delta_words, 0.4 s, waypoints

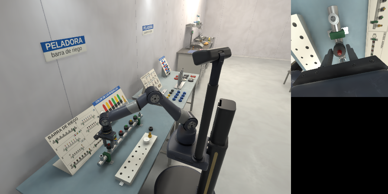R -261 812 812, -1 100 0, -94 0 33, 44. Base. Camera 925, 0 47 88, 100 1 0

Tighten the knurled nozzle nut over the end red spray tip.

R away 1 ccw 38 close 16 B500500500
